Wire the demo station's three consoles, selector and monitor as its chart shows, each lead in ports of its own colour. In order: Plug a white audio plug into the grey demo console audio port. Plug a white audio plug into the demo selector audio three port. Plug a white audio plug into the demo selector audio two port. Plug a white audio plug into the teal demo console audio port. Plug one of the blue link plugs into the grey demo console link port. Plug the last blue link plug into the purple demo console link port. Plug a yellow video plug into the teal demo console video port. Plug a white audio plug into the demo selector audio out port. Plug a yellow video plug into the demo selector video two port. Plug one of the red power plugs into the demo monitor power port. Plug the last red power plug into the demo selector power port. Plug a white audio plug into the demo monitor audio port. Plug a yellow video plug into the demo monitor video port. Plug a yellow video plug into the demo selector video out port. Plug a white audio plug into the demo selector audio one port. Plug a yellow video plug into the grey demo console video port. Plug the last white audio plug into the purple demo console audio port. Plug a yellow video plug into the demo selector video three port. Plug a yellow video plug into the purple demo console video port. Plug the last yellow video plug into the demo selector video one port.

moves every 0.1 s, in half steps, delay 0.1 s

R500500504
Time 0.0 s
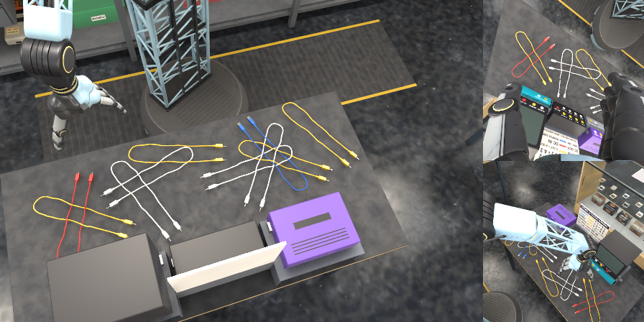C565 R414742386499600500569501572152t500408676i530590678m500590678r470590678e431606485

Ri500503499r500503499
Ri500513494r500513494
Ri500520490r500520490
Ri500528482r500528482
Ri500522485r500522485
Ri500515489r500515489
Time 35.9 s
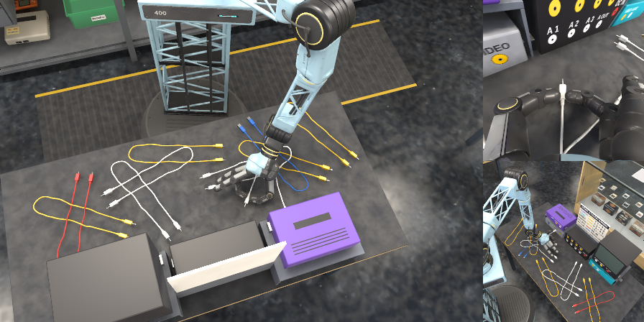C565 R529836365463562431408485536006t500483657i530610669m500512659r470614665e563678427

R501464502t500513492i500492505m500479487r500492505e497470506
R500478500t500510495i500492504m500484491r500492505
Ri500498501r500492505
Ri500501499r500491504
Ri500499500r500491504
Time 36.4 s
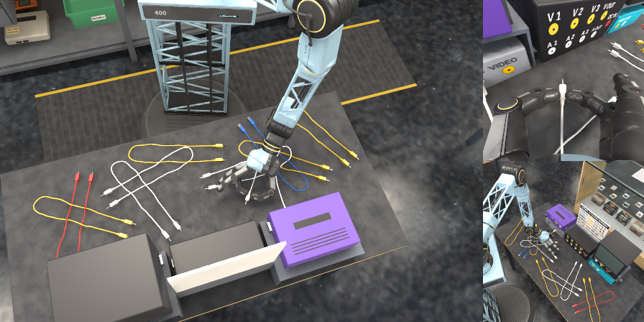C565 R529829365463562431408485536006t500483657i530599675m500512660r470602672e562671429

Ri500499500
R497498502i500498501
R486490496i500498501r500499501
R472484488500496500500
R448488479500484500500
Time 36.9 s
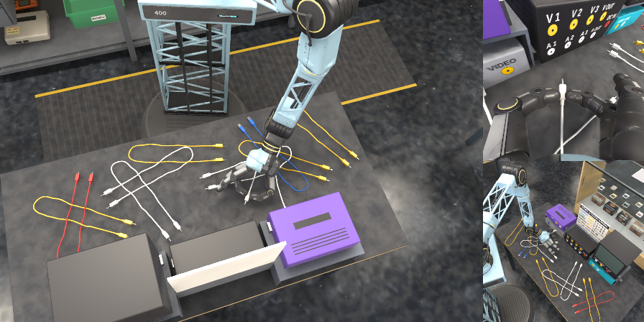C565 R528828365463562431408485536006t500483657i530598675m500512660r470594676e562670429

R430494471500474500500
R425500470500468500500t500511494i500499500m500483490r500501500
R430502471500466500500t500513492m500480487
R432502475500466500500t500515491i500499500m500477485
R430504471500462500500t500518488i500499500m500472480e422520434
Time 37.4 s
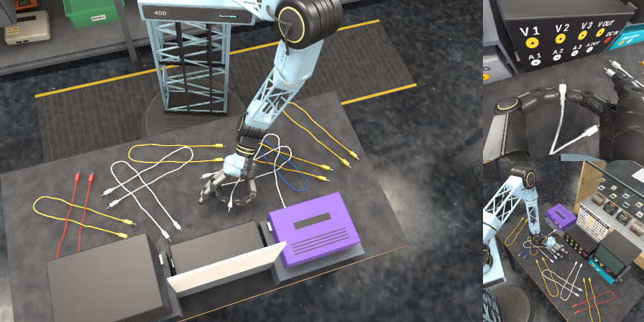C565 R512827357479562425402484514006t500483657i530596676m500512660r470595677e550670418

R427512466502460499500t500520487m500470478e410530430
R428518463502460499500t500521486m500468476e407536432
R450518455499466498500e425532447
R478518450499474498500e443526462
R499512454500484500500e466516478
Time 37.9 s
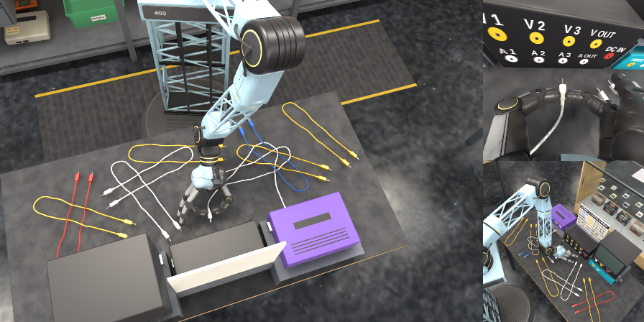C565 R495830348504563423403483481006t500483657i530595676m500512660r470595677e531676402

R505506465e485508490
R506502483500498500500t500519487i500499501m500470478
Rt500517489i500498501m500472481r500499500
Rt500514491i500494502m500477485r500497501
Rt500511493i500494502m500482489r500496501
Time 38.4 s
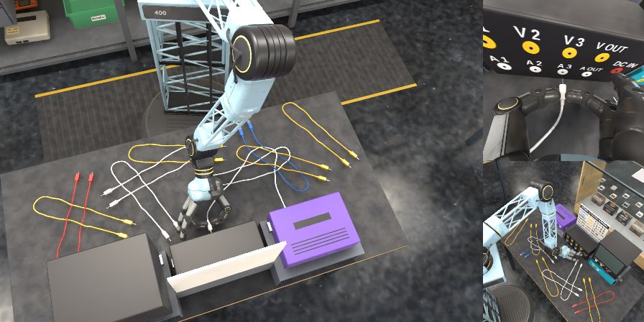C565 R496831340510563423405483474006t500483657i530594677m500512660r470595677e527678400

Rt500509494i500498501m500484491
Ri500511496r500511495
Ri500521489r500521489
Ri500521489m500485491r500521488
Ri500520487r500520487
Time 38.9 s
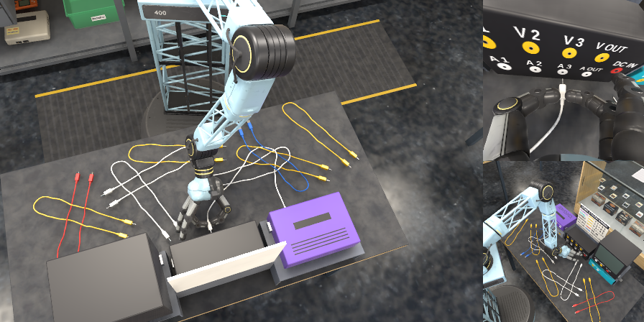C565 R496831340509563423405483474006t500483657i530600674m500512660r470601673e527678400

Ri500518486r500517487
Ri500513489r500513490
hold
hold
hold
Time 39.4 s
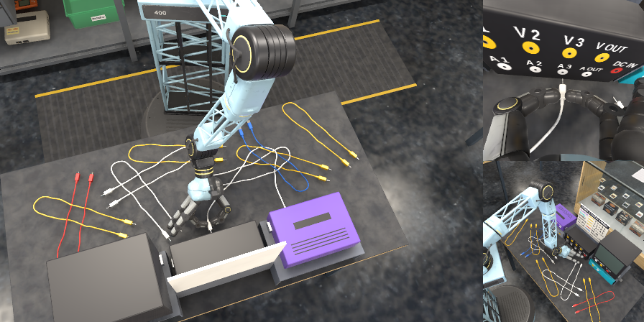C565 R496831340509563423405483474006t500483657i530625657m500512660r470625657e527678400

hold
R502502492
R503502482497498499500
R503502485
R501502490
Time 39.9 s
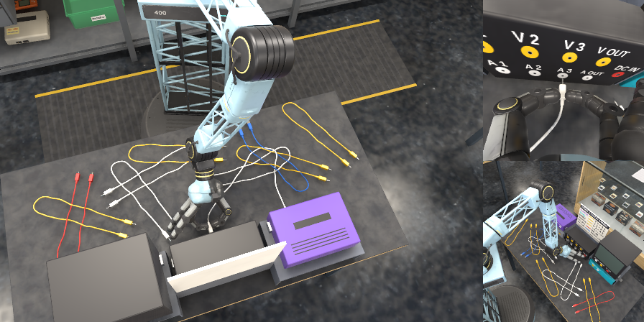C565 R497832337510563423405483474006t500483657i530626656m500512660r470626655e526678400

R503502494
R503504494
R502504492
R502500492
R501500490
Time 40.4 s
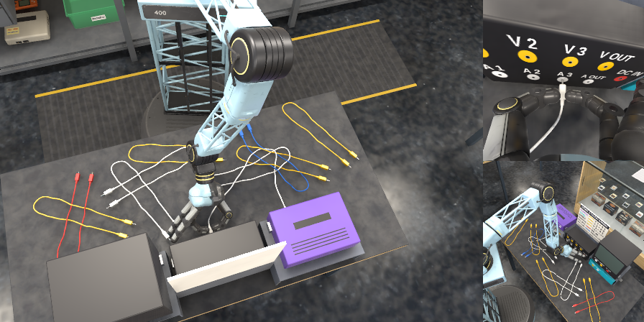C565 R497832335510563423405483474006t500483657i530626656m500512659r470626655e526679399

R503500489
hold
R501500495
hold
hold
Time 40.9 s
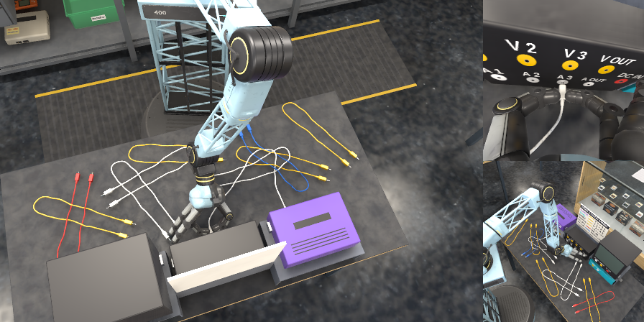C565 R498832334510563423405483474007t500483657i530626656m500512659r470626655e525679399

hold
R501502495
R503502489e502510499
R504502486
R506502483
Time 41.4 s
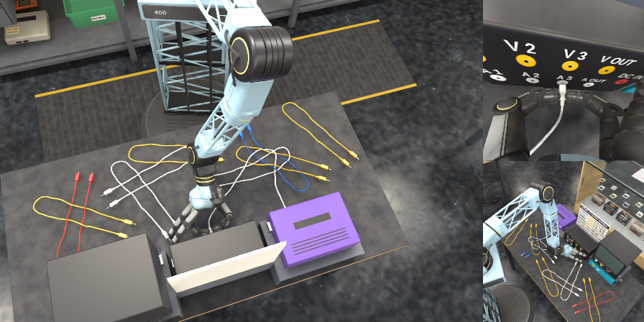C565 R498832333510563423405483474007t500482656i530626656m500512659r470626655e526679399

R506502483
R506500483
R505502488
hold
R501502495
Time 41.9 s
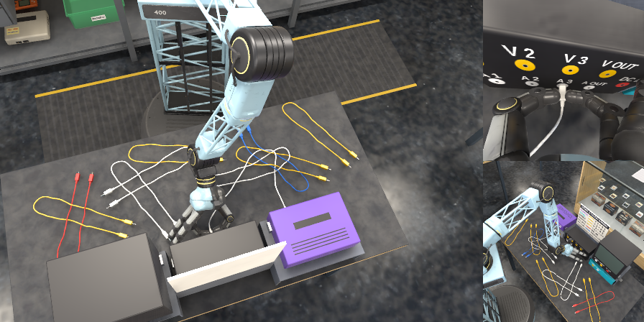C565 R498832332510563423405483474007t500482656i530626655m500513658r470626655e526679399

R500500500
R499500503
R499500505
hold
hold
Rt500507496m500488494
